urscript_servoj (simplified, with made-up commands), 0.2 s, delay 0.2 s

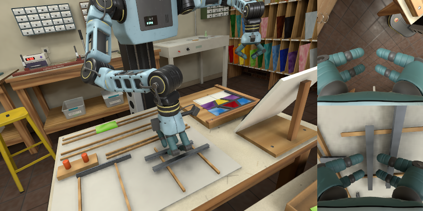R joints 25 29 -22 81 34 -95 32, 499 -298 858, 1 -1 -100, 95 -31 1, 22, tips 19 -19 109, 19 19 109, -19 19 109, -19 -19 109. L joints 107 77 -124 118 -95 73 -109, 397 332 980, 0 0 -100, -86 -51 0, 20, tips 19 18 109, 19 -18 109, -19 -18 109, -19 18 109. Torso joints 795. Base. Camera 818 -554 1211, -74 52 -43, 62 77 -13
right: servoj([0.4303, 0.5031, -0.3833, 1.4210, 0.5936, -1.6643, 0.5670])
right: rq_move(205)
right: set_thumb([0.019, -0.019, 0.109])
right: set_index([0.019, 0.019, 0.109])
right: set_middle([-0.019, 0.019, 0.109])
right: set_ring([-0.019, -0.019, 0.109])
left: servoj([1.8616, 1.3453, -2.1589, 2.0553, -1.6562, 1.2691, -1.9049])
left: rq_move(210)
left: set_thumb([0.019, 0.018, 0.109])
left: set_index([0.019, -0.018, 0.109])
left: set_middle([-0.019, -0.018, 0.109])
left: set_ring([-0.019, 0.018, 0.109])
set_torso([0.795])
set_base([0.000, 0.000, 0.0000])

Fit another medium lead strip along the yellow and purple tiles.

right: servoj([0.4295, 0.5017, -0.3842, 1.4213, 0.5923, -1.6622, 0.5679])
right: rq_move(226)
right: set_thumb([0.019, -0.014, 0.109])
right: set_index([0.019, 0.014, 0.109])
right: set_middle([-0.019, 0.014, 0.109])
right: set_ring([-0.019, -0.014, 0.109])
set_base([0.000, 0.000, 0.0004])
